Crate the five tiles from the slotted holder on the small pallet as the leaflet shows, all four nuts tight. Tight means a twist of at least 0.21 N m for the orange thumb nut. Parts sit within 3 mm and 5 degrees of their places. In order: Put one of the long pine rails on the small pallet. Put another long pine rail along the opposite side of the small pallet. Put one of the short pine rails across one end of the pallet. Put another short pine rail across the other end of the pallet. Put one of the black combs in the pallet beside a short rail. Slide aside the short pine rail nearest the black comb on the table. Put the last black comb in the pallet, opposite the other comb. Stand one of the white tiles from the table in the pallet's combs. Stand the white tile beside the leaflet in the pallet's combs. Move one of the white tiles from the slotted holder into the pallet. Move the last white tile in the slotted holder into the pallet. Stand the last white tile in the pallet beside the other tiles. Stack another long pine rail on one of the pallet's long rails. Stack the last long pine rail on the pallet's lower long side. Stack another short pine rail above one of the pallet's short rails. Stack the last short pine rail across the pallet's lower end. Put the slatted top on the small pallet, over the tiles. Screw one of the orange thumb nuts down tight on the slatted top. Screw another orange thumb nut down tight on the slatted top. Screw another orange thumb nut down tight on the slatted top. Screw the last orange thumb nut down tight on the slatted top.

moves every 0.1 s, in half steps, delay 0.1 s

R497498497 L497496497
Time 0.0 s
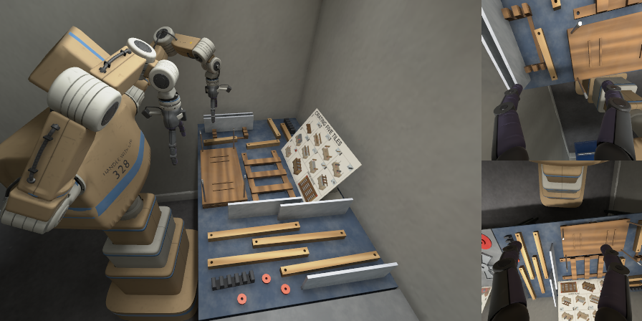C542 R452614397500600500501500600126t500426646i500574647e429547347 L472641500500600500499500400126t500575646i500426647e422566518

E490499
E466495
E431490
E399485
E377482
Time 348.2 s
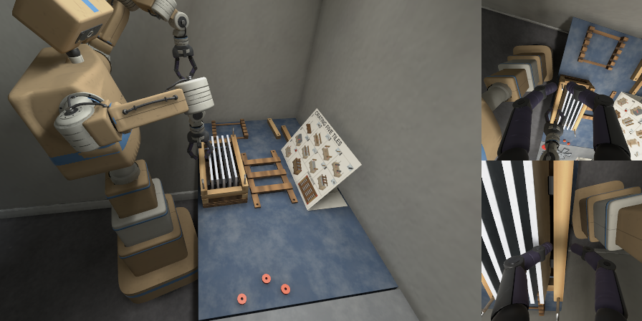C542 R459666442500600500401500484029t500476646i500522646e470569397 L439604515500600500591500542014t500516646i500485646e386526532

R498496498
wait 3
E506500
E525500
R498498498 E555500
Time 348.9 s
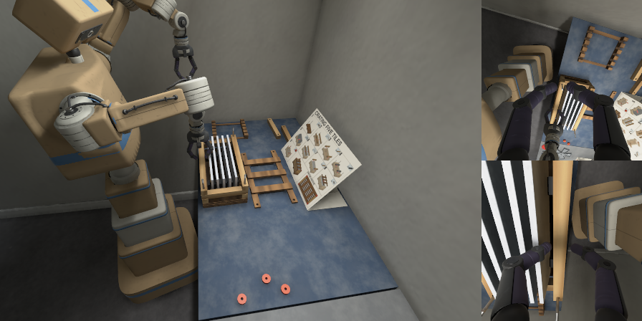C542 R459666442500600500401500484030t500475646i500522646e470569397 L439604515500600500591500542014t500516646i500485646e386526532

E589500
E620500
E643500
E654500
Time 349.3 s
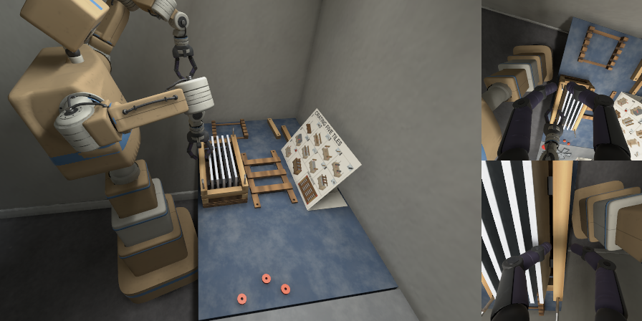C542 R459666442500600500401500484030t500475646i500522646e470569397 L439604515500600500591500542014t500516646i500485646e386526532

E652500
E638500
Rt500499501 E613500
E580500
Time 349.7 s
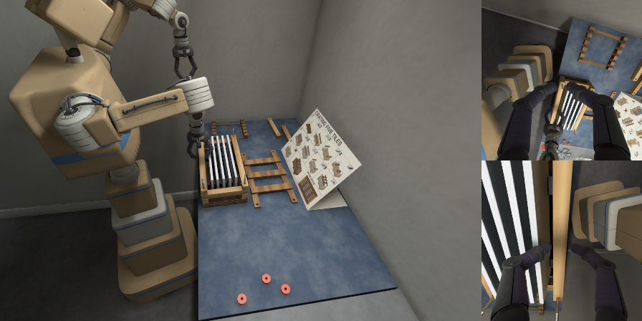C542 R459666442500600500401500484030t500475646i500522646e470569397 L439604515500600500591500542014t500516646i500485646e386526532

hold
hold
hold
hold
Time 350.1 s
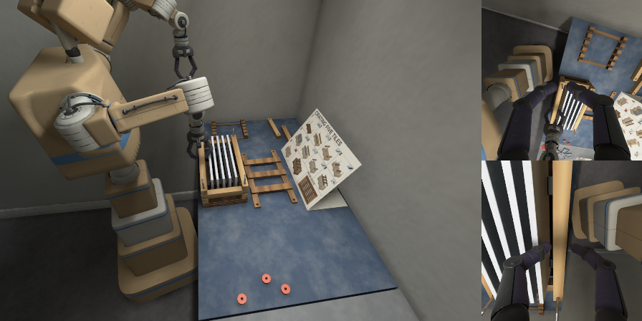C542 R459666442500600500401500484030t500475647i500522646e470569397 L439604515500600500591500542014t500516646i500485646e386526532

hold
Rt500500499
hold
R499490498
R499472498
R499450498
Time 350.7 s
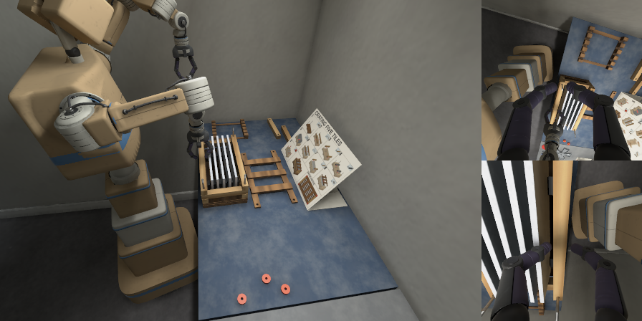C542 R459664442500600500401500484030t500475646i500522646e470568397 L439604515500600500591500542014t500516646i500485646e386526532

R498430496e492448493
R501414493i500501500e492440484
R510408484e494440472
R523406474i500502500e495442460
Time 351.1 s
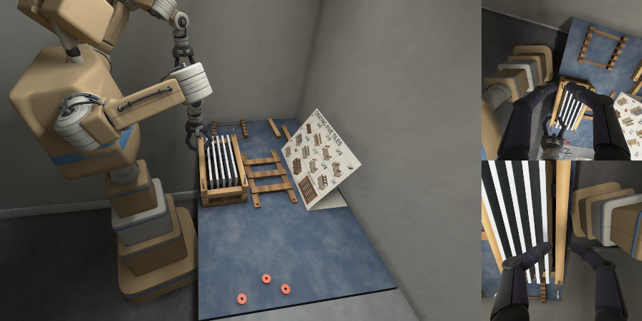C542 R460648441500600500401500484031t500475646i500523646e468556392 L439604515500600500591500542014t500516646i500485646e386525532

R533406462e487428453
R541404455e482426447
R544404453e478434448
R544406453e472436454
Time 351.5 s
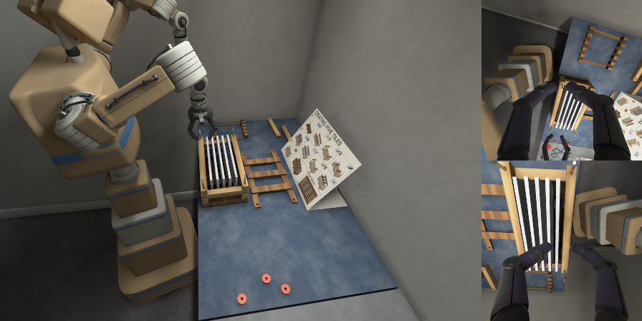C542 R468629433500600500401500484032t500475646i500524646e465542381 L439604515500600500591500542014t500516646i500485646e386526532

R542404454e466438461
R542402454e461440468
R542404454e454444477
R535420462
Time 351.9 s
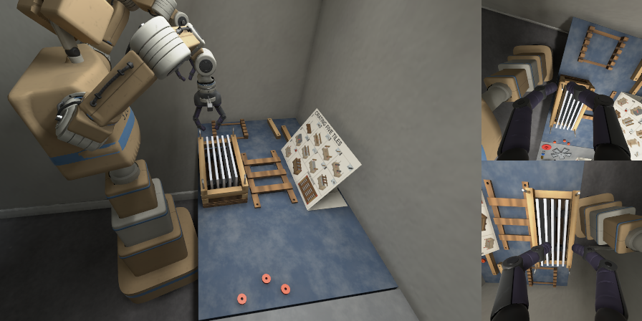C542 R478609424500600501401500484032t500475646i500524646e457529372 L439604515500600500591500542014t500516646i500485646e386526532

R517456479
hold
hold
hold
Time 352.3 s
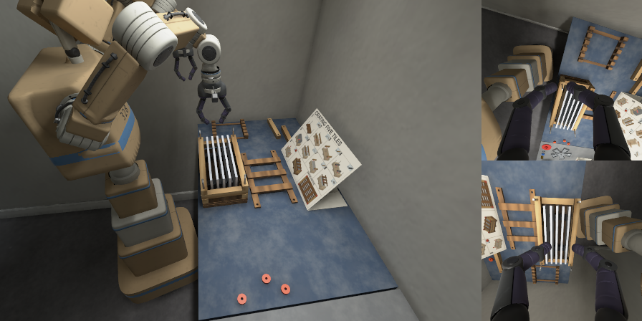C542 R480604421500600500401500484032t500475646i500524646e455526371 L440604515500600500591500542014t500516646i500485646e386526532

R497498499
hold
R497488499e511502506 L496488497e511502506
R497472499e522498505 L497472499e518498514
R499456498e527490505 L499456498e521490517
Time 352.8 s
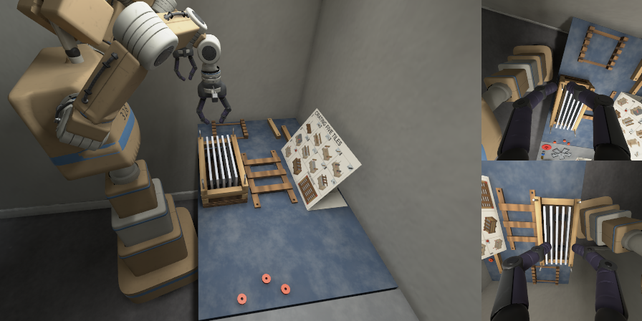C542 R480603421500600500401500484032t500475646i500524646e456526371 L439602515500600500591500542014t500516646i500485646e387525533

R499448498e520480506 L497448499e521482512
R496448497e509468509 L497448499e515472504
R495450498e502460508 L497450499e509464500
R495466498e505464506 L495466498e507466501
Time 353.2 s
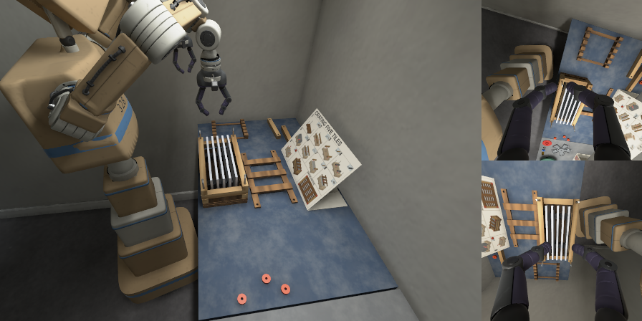C542 R480593421500600500401500484032t500475646i500524646e459520371 L440592515500600500591500542014t500516646i500485646e389520535

R497482499e505478506 L496480497e507478501
hold
hold
L497498499
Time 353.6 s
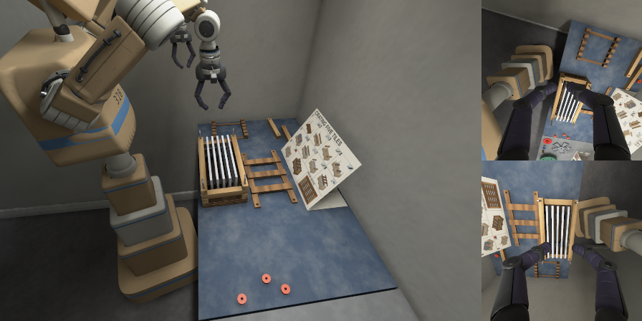C542 R480590421500600500401500484032t500475646i500524646e459517371 L440589515500600500591500542014t500516646i500485646e389517536

hold
hold
B501501495
B504503487
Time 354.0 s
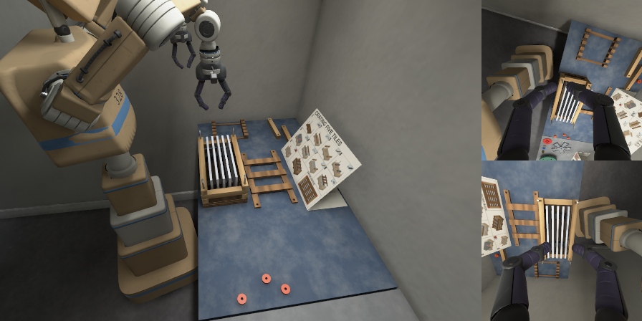C542 R480589421500600500401500484032t500475646i500524646e459517371 L439589515500600500591500542014t500516646i500485646e390517536

B507505477
B509507467
B512509457
B515511448
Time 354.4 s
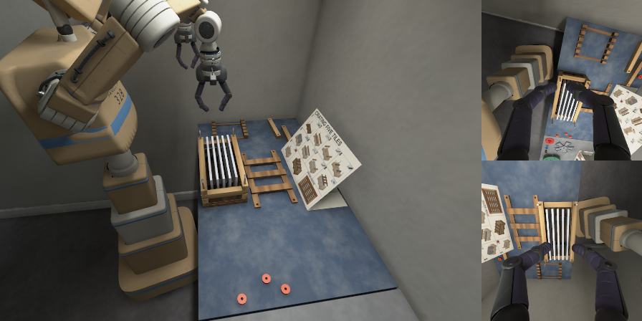C542 R481590416500600500400500491032t500475646i500524646e456517367 L448589513500600500594500535014t500516646i500485646e401517538

B517512440
B519513434
B521514428
B523515422
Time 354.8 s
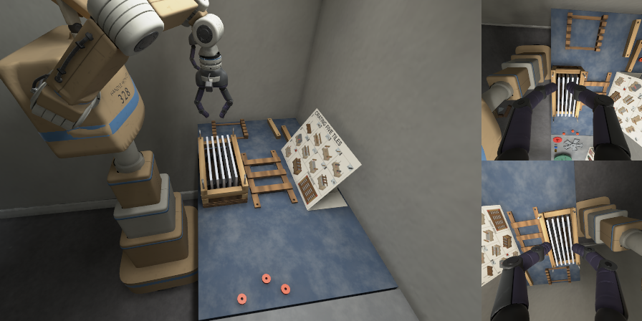C542 R482589405500600500400500509032t500475646i500524646e448517360 L466589506500600500598500518014t500516646i500485646e426517538

B523515419
B524516416
B525517413
B525516415
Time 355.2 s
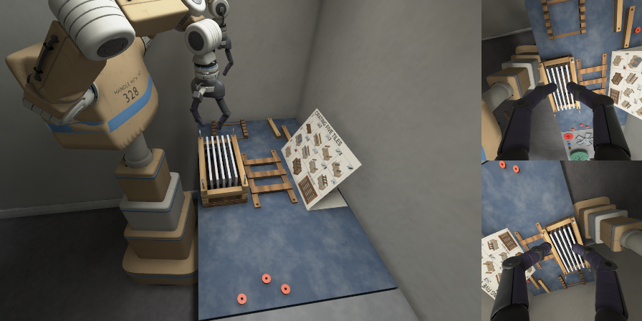C542 R480589389500600500405500532032t500475646i500524646e436517354 L488589491500600500600500495014t500516646i500485646e457517531

B525516415
B524516417
B523516419
B521514426
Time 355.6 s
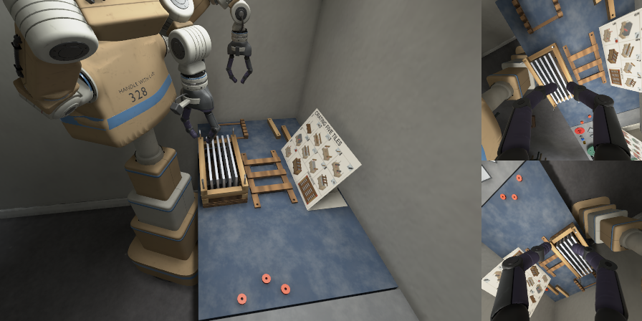C542 R474590374500600500416500554032t500475646i500524646e423517350 L506589471500600500596500471014t500516646i500485646e485517518

B520514431
B518513438
B516511445
B514509452
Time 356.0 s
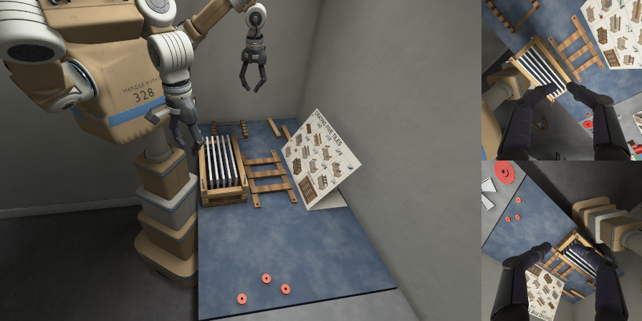C542 R467589363500600500427500569032t500475646i500524646e413517349 L517589452500600500588500453014t500516646i500485646e504517503

B511508461
B508506471
B505504481
hold
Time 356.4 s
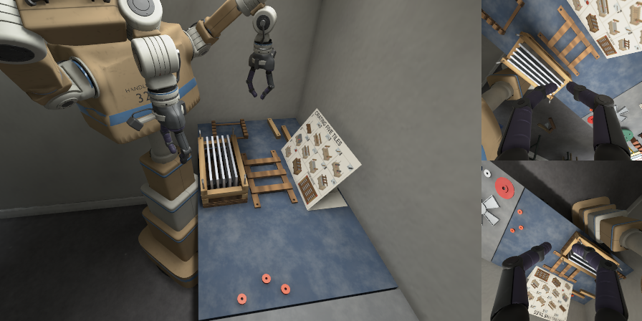C542 R462590358500600500435500576032t500475646i500524646e408517349 L521589442500600500583500444014t500516646i500485646e513517495

hold
hold
hold
hold
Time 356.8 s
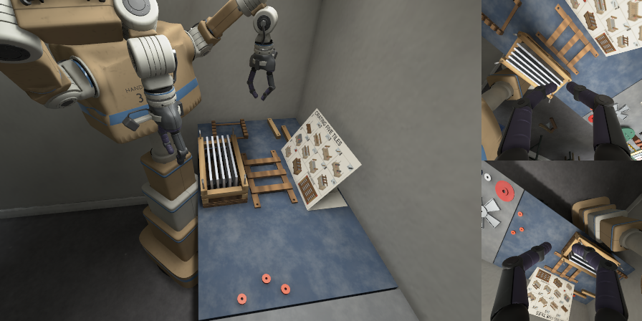C542 R461589357500600500435500576032t500475646i500524646e408517350 L521589441500600500583500444014t500516646i500485646e513517494

L506512521502496498500t500511500i500489500e501498510
L514530544504492498500e503496528
L523550569506486497500e505496547
L529562588506480497500e514508554
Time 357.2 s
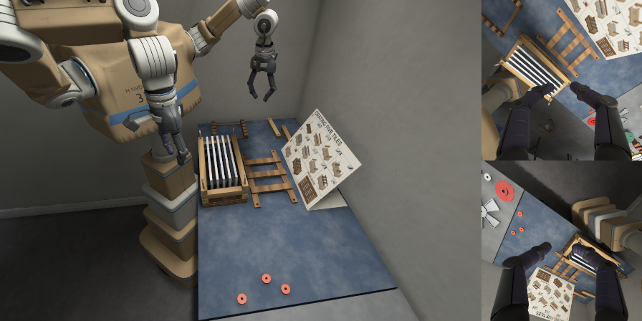C542 R461590357500600500435500576032t500475646i500524646e408517350 L523594446501600502585500447032t500525646i500476646e513516500

L532568596506478497500e526526557
L534572598508480497500e533538554
L534574598510480497500e531542550
L534572596511478495500
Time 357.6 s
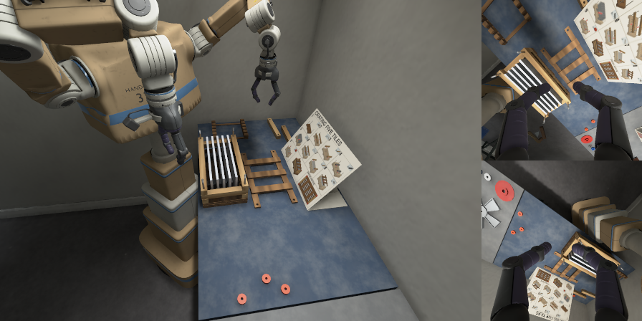C542 R462589358500600500435500576032t500475646i500524646e408517350 L530608465502600507592501460036t500527646i500474646e519522512

L532572596509478495500
L532570596509480495500
L532568594509480495500
L532570594510480497500
